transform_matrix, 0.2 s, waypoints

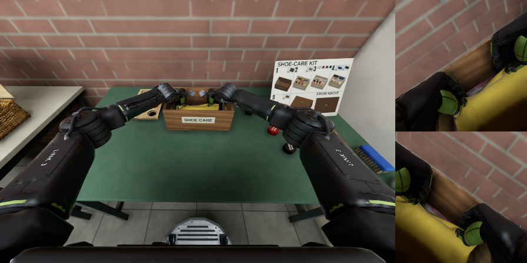R 719 -66 61, 21 17 -96, 97 11 23, 1, tips 16 42 123, 21 58 125, 4 58 125, -13 57 122, -28 58 109. L 720 74 61, 22 -16 -96, -97 9 -23, 0, tips 15 -39 124, 21 -52 125, 4 -50 125, -13 -52 122, -28 -54 109. Base. Head 0 49. Camera 103 0 528, 66 0 -75, 0 -100 0
right matrix: -0.149 0.966 0.210 0.719 0.979 0.114 0.168 -0.066 0.138 0.231 -0.963 0.061; gripper: 0.001; thumb: 0.016 0.042 0.123; index: 0.021 0.058 0.125; middle: 0.004 0.058 0.125; ring: -0.013 0.057 0.122; little: -0.028 0.058 0.109
left matrix: -0.126 -0.968 0.218 0.720 -0.983 0.092 -0.160 0.074 0.135 -0.234 -0.963 0.061; gripper: 0.000; thumb: 0.015 -0.039 0.124; index: 0.021 -0.052 0.125; middle: 0.004 -0.050 0.125; ring: -0.013 -0.052 0.122; little: -0.028 -0.054 0.109
base: 0.000 0.000 0.000
head: 0.001 0.852

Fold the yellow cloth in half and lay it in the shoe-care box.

right matrix: -0.146 0.969 0.201 0.720 0.979 0.112 0.169 -0.066 0.142 0.222 -0.965 0.066; gripper: 0.021; thumb: 0.015 0.027 0.124; index: 0.021 0.065 0.126; middle: 0.004 0.066 0.125; ring: -0.013 0.065 0.122; little: -0.028 0.067 0.109
left matrix: -0.127 -0.969 0.210 0.721 -0.982 0.094 -0.163 0.075 0.138 -0.227 -0.964 0.066; gripper: 0.014; thumb: 0.015 -0.030 0.125; index: 0.021 -0.064 0.125; middle: 0.004 -0.063 0.125; ring: -0.013 -0.060 0.122; little: -0.027 -0.064 0.109
